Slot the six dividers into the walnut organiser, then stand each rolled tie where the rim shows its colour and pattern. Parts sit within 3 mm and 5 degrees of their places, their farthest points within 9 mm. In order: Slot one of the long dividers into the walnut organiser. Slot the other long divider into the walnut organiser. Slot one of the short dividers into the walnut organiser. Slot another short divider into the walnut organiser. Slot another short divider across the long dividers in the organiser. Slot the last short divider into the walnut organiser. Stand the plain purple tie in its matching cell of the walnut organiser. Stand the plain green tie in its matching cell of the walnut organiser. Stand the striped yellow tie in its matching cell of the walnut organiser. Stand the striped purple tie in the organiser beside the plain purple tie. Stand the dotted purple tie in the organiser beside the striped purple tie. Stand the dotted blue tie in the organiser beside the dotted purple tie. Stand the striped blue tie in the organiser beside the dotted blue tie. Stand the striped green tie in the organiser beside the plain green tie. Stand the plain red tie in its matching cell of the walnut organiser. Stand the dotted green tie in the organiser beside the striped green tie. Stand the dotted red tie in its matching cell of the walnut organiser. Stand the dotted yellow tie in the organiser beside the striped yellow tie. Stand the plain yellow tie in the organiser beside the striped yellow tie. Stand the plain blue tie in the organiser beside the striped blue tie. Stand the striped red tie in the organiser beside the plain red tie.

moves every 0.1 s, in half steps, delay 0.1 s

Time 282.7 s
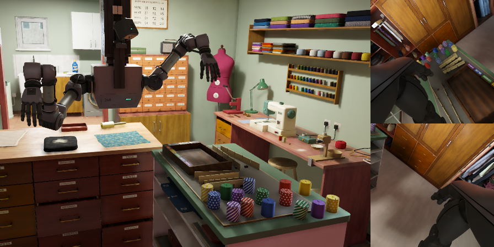C514 R347591606500600500534500406096t515488623i526605624m505606625r484606622l460602603e334608675 L528555719500600500466500594096t515512623i526395624m505394625r484394622l460398603e502510822

hold
R500494500 L500494500
R500480500e500480500 L500480500e498480500
R500464500e500464500 L500464500e502464500
R500456500e498456502 L500456500e502456502
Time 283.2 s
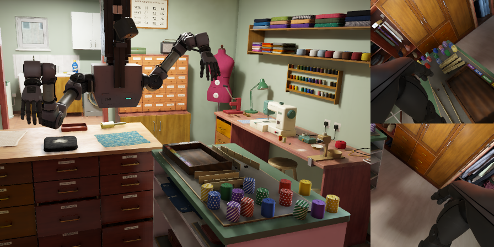C514 R347588606500600500534500406096t515488623i526605624m505606625r484606622l460602603e335606675 L528552719500600500466500594096t515512623i526395624m505394625r484394622l460398603e501508822

R500460500e498460502 L500460500e502458500
R500470500e498468502 L500470500e504470502
L500486500
hold
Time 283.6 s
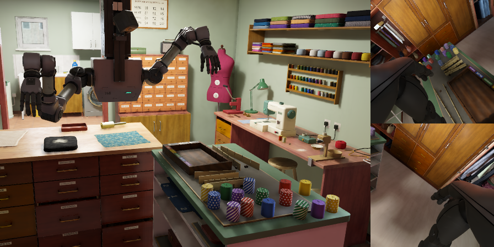C514 R347581606500600500534500406096t515488623i526605624m505606625r484606622l460602603e334598675 L529544719500600500466500594096t515512623i526395624m505394625r484394622l460398603e502500822

hold
hold
hold
R520516498500494500500t500502501i500498501m500498500r500498500l500499501
R542536496500488500500t500505501i499495501m500494500r500495500l501496502
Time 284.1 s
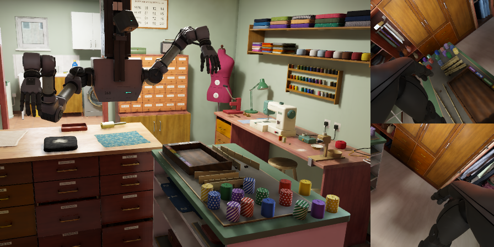C514 R347581606500600500534500406096t515488623i526605624m505606625r484606622l460602603e334598675 L528544719500600500466500594096t515512623i526395624m505394625r484394622l460398603e502500822

R566556496500482500500t500508501i499492501m500491500r501492500l501494503
R576564496498476498500t500510501i499490500m500490500r501490500l502493503
R582570495498472498500t500511500i499490500m500490500r501489500l501494503
R584572495498472498500t500511500i499490500m500489500r501489500l501494502
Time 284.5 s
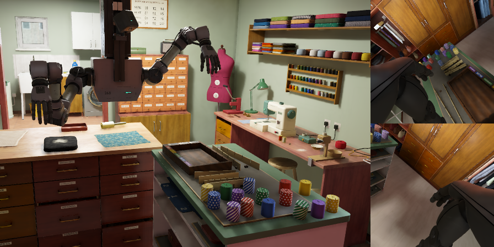C514 R359591605500600499546499411086t515496624i525596626m505597625r485598622l462596606e342604677 L529544719500600500466500594096t515512623i526395624m505394625r484394622l460398603e502500822

R586572495498472498500t500511500i499490500m500489500r501489500l501494502
R580568497498474500500t500511500i499489500m500489500r501489500l502492502
R570560496500478500500t500511500i499489500m500489500r501489500l502491501
R554546497500486498500t500510500i499489500m500489500r501489500l502490500
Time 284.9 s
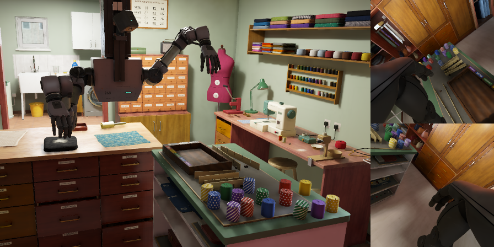C514 R376606604501600498563498422059t515510625i524583626m505584625r486584622l463588609e352611682 L528544719500600500466500594096t515512623i526395624m505394625r484394622l460398603e502500822

R528524498498492498500t500509500i499489500m500489500r501489500l502490500
Rt500509500i499489500m500489500r501489500l502490500
R500498498500500500500t500510500i499494500m500495500r500495500l502490500
Rt500505500i499494500m500495500r500495500l502490500
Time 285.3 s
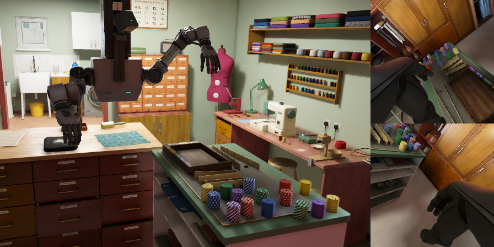C514 R383612604502600498568497427033t515521625i522569626m505570625r487570622l466575609e357613684 L528544719500600500466500594096t515512623i526395624m505394625r484394622l460398603e502500822

Rt500504500m500496500r500497500l501496500
Rm500499500l501497500
Rt500508498i500496498m500498499
Rt500502500i500500499m500499500 B500499504
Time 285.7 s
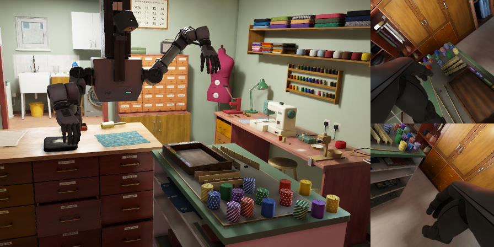C514 R383612603502600498568498427022t515528625i522564626m505565625r488565622l468567609e357613683 L528544719500600500466500594096t515512623i526395624m505394625r484394622l460398603e502500822

Ri500501500l500499500 B501498512
B502497521
B502495529
B502494536
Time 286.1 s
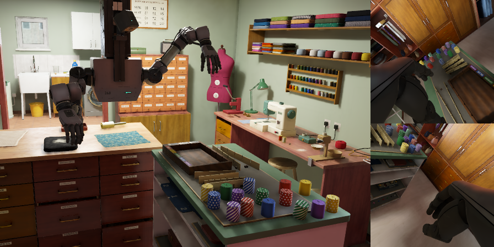C514 R388612603502600498570498429019t515530625i522564625m505564625r488565622l468565609e359613682 L530544723500600500463500593096t515512623i526395624m505394625r484394622l460398603e500500825

B503492543
B504491550
R500500500 B504490557
B505490562
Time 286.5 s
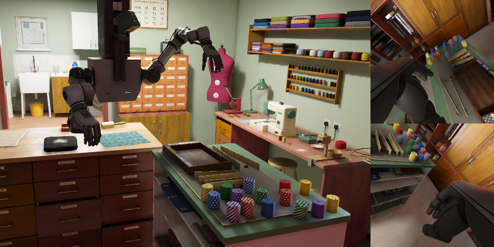C514 R404612601502600499577498436019t515530625i522564625m505564625r488565622l468565609e369613676 L533544735500600500454500589096t515512623i526395624m505394625r484394622l460398603e491500835

B505489569
B506488574
B506487577
B506487580
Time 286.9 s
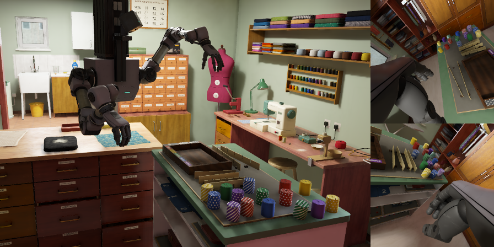C514 R439612603502600499589498454019t515530625i522564625m505564625r488565622l468565609e387613669 L536544761500600500436500577096t515512623i526395624m505394625r484394622l460398603e476500849

B506486582
B507486585
B507485588
B507486587
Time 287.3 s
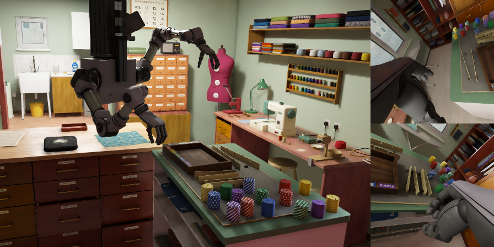C514 R476612614502600500597498477019t515530625i522564625m505564625r488565622l468565609e410613666 L532544790500600500419500559096t515512623i526395624m505394625r484394622l460398603e453500862

B506486585
B507486585
B506486582
B506486581
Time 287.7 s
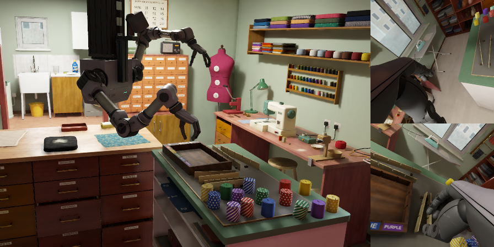C514 R511612634502600500600498502019t515530625i522564625m505564625r488565622l468565609e434613668 L521544819500600500407500537096t515512623i526395624m505394625r484394622l460398603e427500869

B506487576
B506488571
B505489569
B505490563
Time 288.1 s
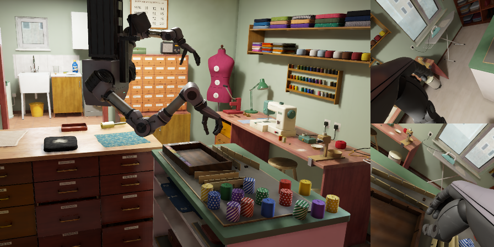C514 R537612659502600501597498524019t515530625i522564625m505564625r488565622l468565609e454613675 L506544842500600500401500515096t515512623i526395624m505394625r484394622l460398603e402500869

B504491557
B504492549
B503493543
B503494536
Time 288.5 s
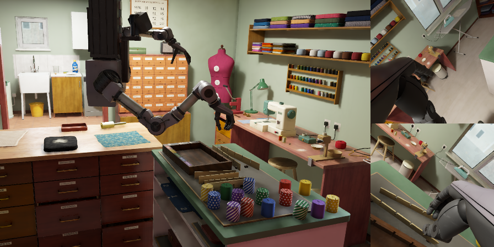C514 R552612682502600501592498540019t515530625i522564625m505564625r488565622l468565609e468613683 L491544857500600500400500498096t515512623i526395624m505394625r484394622l460398603e384500866

B502495527
B501496519
B500498511
hold
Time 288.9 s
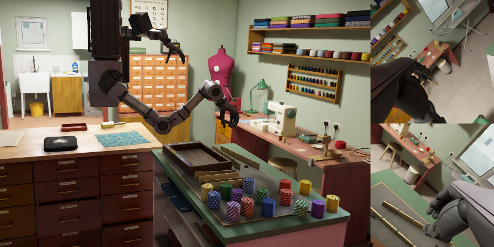C514 R558612693502600501588498547019t515530625i522564625m505564625r488565622l468565609e475613688 L483544863500600500400500490096t515512623i526395624m505394625r484394622l460398603e376500862

hold
hold
R500520496
R499544494
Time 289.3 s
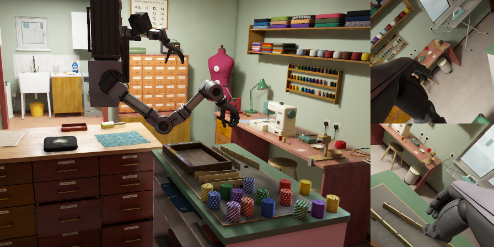C514 R559612695502600501587498548019t515530625i522564625m505564625r488565622l468565609e475613689 L481544864500600500401500489096t515512623i526395624m505394625r484394622l460398603e375500862

R499568490500502500500
R499584486
R499592484500504500500
R499590486
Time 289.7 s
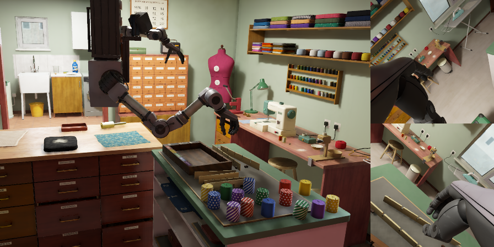C514 R559625693502600501588498548019t515530625i522564625m505564625r488565622l468565609e470619687 L481544864500600500401500489096t515512623i526395624m505394625r484394622l460398603e375500862

R499576490
R499556492500502498500
R502530496
R500512498
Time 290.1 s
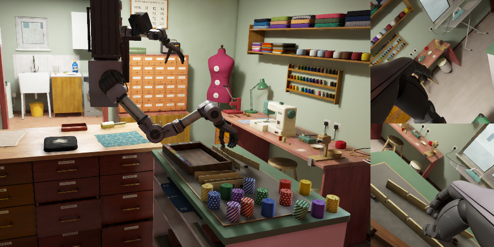C514 R559639691502600501588498547019t515530625i522564625m505564625r488565622l468565609e464625685 L481544864500600500401500489096t515512623i526395624m505394625r484394622l460398603e375500862

R500500500500500500500
hold
hold
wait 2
R502498502
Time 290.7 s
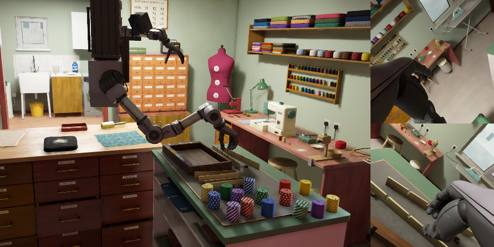C514 R559642691502600501589497546019t515530625i522564625m505564625r488565622l468565609e464625685 L481544864500600500401500489096t515512623i526395624m505394625r484394622l460398603e375500862

hold
hold
hold
R496516500
R494532501
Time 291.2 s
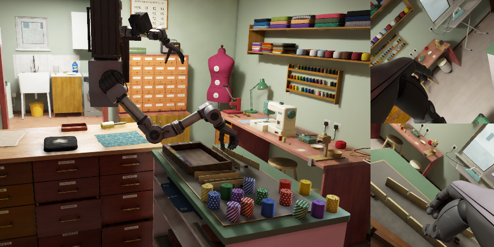C514 R559642691502600501589497546019t515530625i522564625m505564625r488565622l468565609e464625685 L481544864500600500401500489096t515512623i526395624m505394625r484394622l460398603e375500862

R494546501
R498546500t500502500i500498500m500498500r500498500l500498500
R498542500t500506500i500495500m500495500r500495500l501495500
R498534500m500495500r500495500l501495500
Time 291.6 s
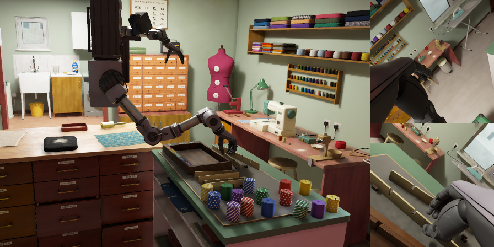C514 R558650691502600501589498546019t515530625i522563625m505564625r488564622l468565609e461628685 L481544864500600500401500489096t515512623i526395624m505394625r484394622l460398603e375500862

R500522500t500506500i500495500m500495500r500494500l501495500
Rt500505500i500495500m500495500r501494500l501495500
R502500500t500505500i500495500m500495500r501494500l501495500
Rt500505500i499494500m500494500r501494500l501494500
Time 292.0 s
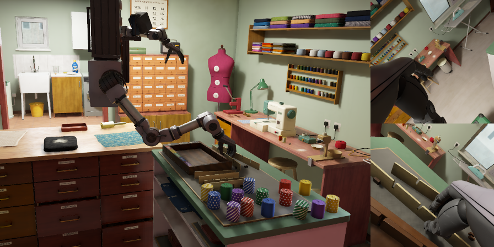C514 R558655691502600501589498546005t515537625i521557626m505557626r488557622l470558609e460629685 L481544864500600500401500489096t515512623i526395624m505394625r484394622l460398603e375500862

R500500500t500503500i500497500m500499500r500495500l501495500
Rt501514494i499493497m500497498r500496500l501496500
Rt503527487i499486493m500495496
Rt505535480i499481490m500491495r500494497
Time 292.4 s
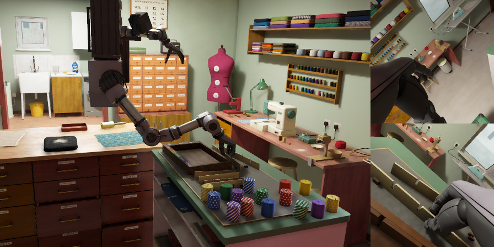C514 R558655691502600501589497546000t515539625i521555626m505554625r489551622l471552610e460629685 L481544864500600500401500489096t515512623i526395624m505394625r484394622l460398603e375500862

R500496500t505533482
R500472500i498480490r501492496l500499500
R498446498r501493497
R477428494500498500500
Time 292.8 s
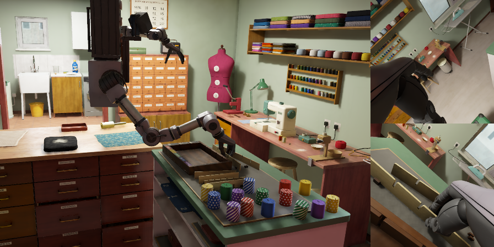C514 R558654691502600501589498546000t515542624i521555625m505553625r489551622l471551610e460629685 L481544864500600500401500489096t515512623i526395624m505394625r484394622l460398603e375500862

R449430488
R422456482500496502500
R402482478500496502500
R394500475500494502500
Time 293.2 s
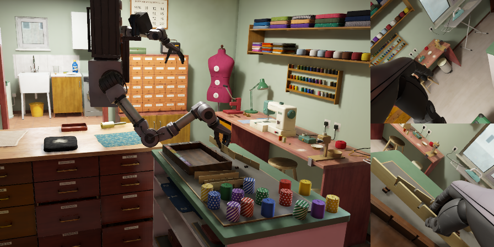C514 R549639689503600501588497547000t515542624i521555625m505553625r489550622l471550610e457630680 L481544864500600500401500489096t515512623i526395624m505394625r484394622l460398603e375500862

R391502473502494502500
R389502471502494502500
R396502477502494502500
R412506481
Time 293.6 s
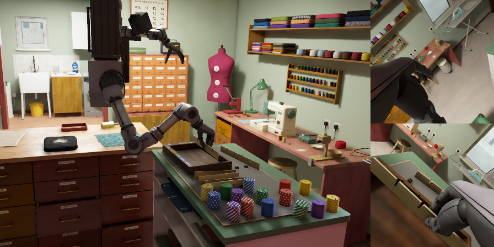C514 R529639684503600501586497550000t515542624i521555625m505553625r489550622l471550610e438635661 L481544864500600500401500489096t515512623i526395624m505394625r484394622l460398603e375500862

R431510486500496502500
R461508493
R486502497
hold
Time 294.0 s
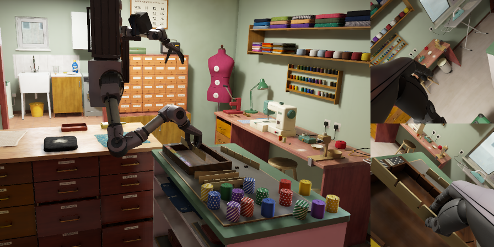C514 R513641680502600501585498553000t515542624i521555625m505553625r489550622l471550610e423629643 L481544864500600500401500489096t515512623i526395624m505394625r484394622l460398603e375500862

hold
R500510500505496494500
R500518498507492487500
R498522496505494492500
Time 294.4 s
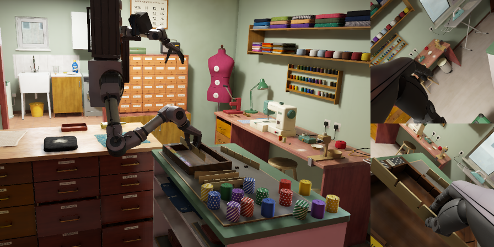C514 R512641680504600503584495554000t515542624i521555625m505553625r489550622l471550610e421628640 L481544864500600500401500489096t515512623i526395624m505394625r484394622l460398603e375500862

R500518500
R500516502
R500516500
R500512500
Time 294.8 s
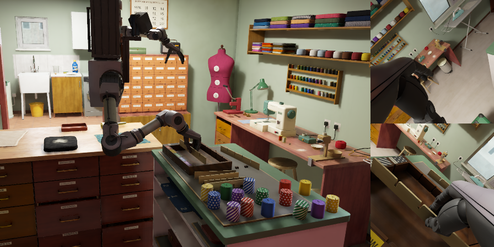C514 R512645680507600505582491556000t515542624i521555625m505553625r489550622l471550610e417627638 L481544864500600500401500489096t515512623i526395624m505394625r484394622l460398603e375500862

hold
hold
hold
R500514500498500500500
R500526500
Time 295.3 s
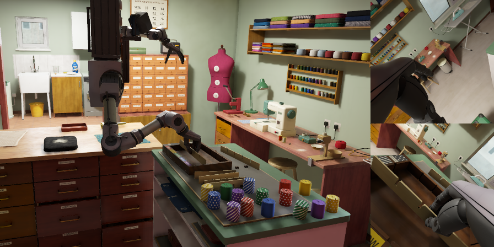C514 R512646680507600505583491556000t515542624i521555625m505553625r489550622l471550610e417627639 L481544864500600500401500489096t515512623i526395624m505394625r484394622l460398603e375500862

R498532500498500498500
R500530500498500498500
R500528500
R500522500498500500500t503525489i499484493m500495498r500495498
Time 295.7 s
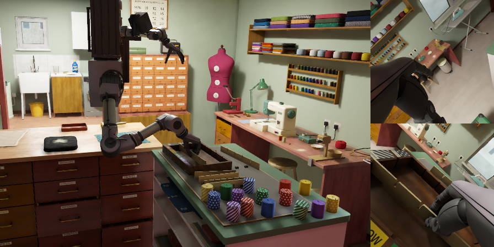C514 R512651680508600504582491556000t515542624i521555625m505553625r489550622l471550610e415630643 L481544864500600500401500489096t515512623i526395624m505394625r484394622l460398603e375500862

R500516500t501509497i500494498m500498499r500498499
Rt500499500i500501500m500501500r500501500
Rl500501500
Ri500501500m500501500r500502500l500502500
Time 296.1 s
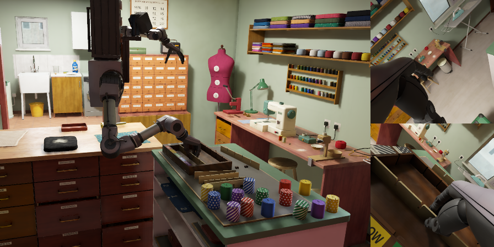C514 R512653680509600503582491556000t516540624i521555625m505553625r489550622l471550610e414632644 L481544864500600500401500489096t515512623i526395624m505394625r484394622l460398603e375500862

Rt500500499i500501500m500501500
Rt500498500i500503500m500504500r500503500l499504500
Rt500493500i501507500m500507500r499508500l499505500
Rt500491500m500507500r499507499l498508500
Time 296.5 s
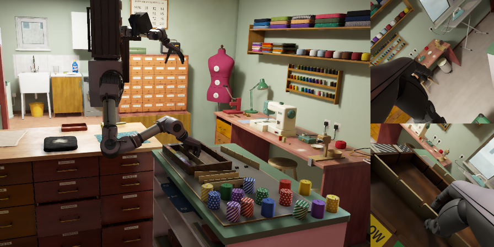C514 R512654680508600503582491556003t515539624i521558626m505555625r489552622l471553610e414632645 L481544864500600500401500489096t515512623i526395624m505394625r484394622l460398603e375500862

Ri500503500r499509500l498510500
Rm500502501
R500496500t499496501i500501500m500502501r500505501l499505500
R500472500i500501500r500502500
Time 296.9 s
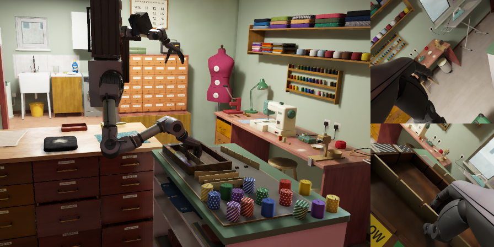C514 R512654680508600503582491556017t515531624i522563626m505562625r488562622l469563610e414632645 L481544864500600500401500489096t515512623i526395624m505394625r484394622l460398603e375500862

R508446501t500499501
R539436505t500501500
R571442512500498502500t500502500
R598464518500498504500
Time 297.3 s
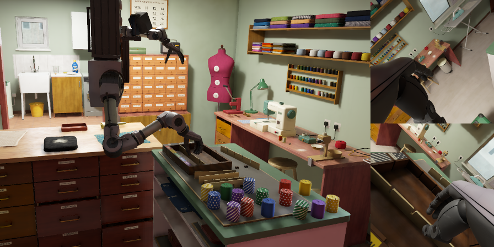C514 R515645680508600503582491556020t515528625i522564626m505563626r488564622l468565610e420630644 L481544864500600500401500489096t515512623i526395624m505394625r484394622l460398603e375500862

R610486519498498504500
R614498523498496504500
R616500522
R614502521496498502500
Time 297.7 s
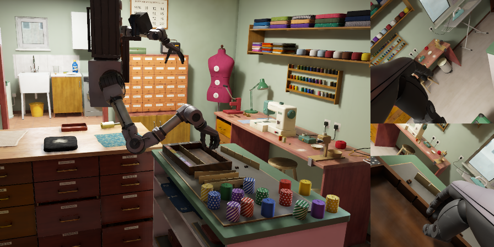C514 R537641684505600503581494558019t515530625i522564626m505564626r488564622l468565610e446633665 L481544864500600500401500489096t515512623i526395624m505394625r484394622l460398603e375500862

R616502520496498502500
R614500519498498502500
R610502517498498500500
R596506516498498500500
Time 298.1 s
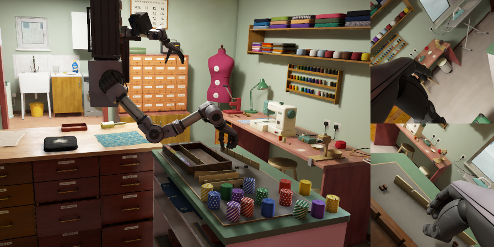C514 R558641688503600503580496559019t515530625i522564626m505564626r488564622l468565610e467621681 L481544864500600500401500489096t515512623i526395624m505394625r484394622l460398603e375500862

R573510512
R541510505498500498500
hold
hold
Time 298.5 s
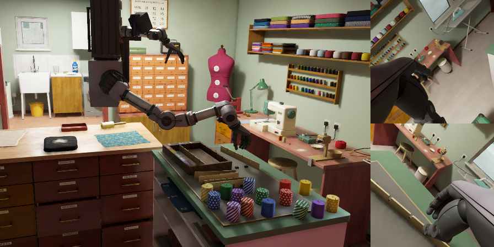C514 R576641692501600502579498561019t515530625i522564626m505564626r488564622l468565610e480606687 L481544864500600500401500489096t515512623i526395624m505394625r484394622l460398603e375500862

hold
hold
hold
hold
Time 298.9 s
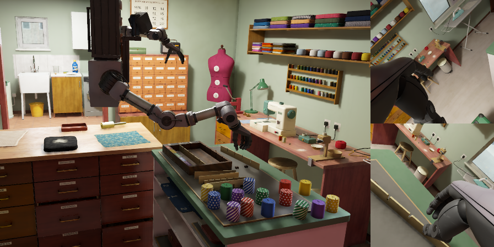C514 R576642691502600502579497561019t515530625i522564626m505564626r488564622l468565610e479606687 L481544864500600500401500489096t515512623i526395624m505394625r484394622l460398603e375500862

R502502498
hold
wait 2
R498516500
R498532500
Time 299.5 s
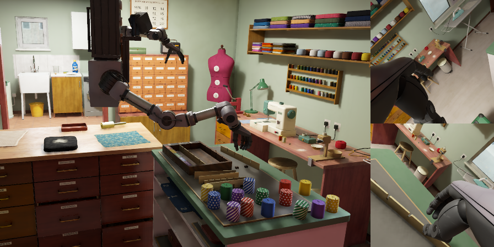C514 R576642691502600502579497561019t515530625i522564626m505564626r488564622l468565610e479606687 L481544864500600500401500489096t515512623i526395624m505394625r484394622l460398603e375500862

R498542502
R500542502t500503500i500497500m500498500r500498500l501498500
R500540502t500506500i499494500m500494500r500495500l501494500
R500534502
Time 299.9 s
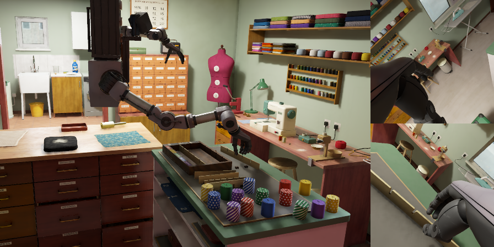C514 R576650691502600502579497561018t515530625i522563626m505563626r488564622l468565610e479608687 L481544864500600500401500489096t515512623i526395624m505394625r484394622l460398603e375500862

R500518500t500506500i499494500m500494500r500495500l501494500
R500510500t500505500i499494500m500494500r500495500l501494500
Rt500505500i499494500m500494500r500495500l501494500
R500500500t500506499i499494499m500495499r500495500l501495500
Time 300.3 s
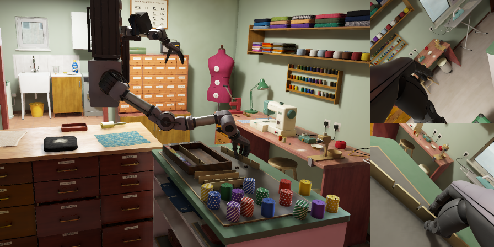C514 R576655691502600502579497561004t515537625i521556626m505556626r488558622l470557610e478608688 L481544864500600500401500489096t515512623i526395624m505394625r484394622l460398603e375500862

Rt501508497i500495498m500498499r501493500l501495500
Rt503522491i499488495m500496497r501494500
Rt505533483i499482491m500492495
Rt505534481i498480490m500491495r500494497
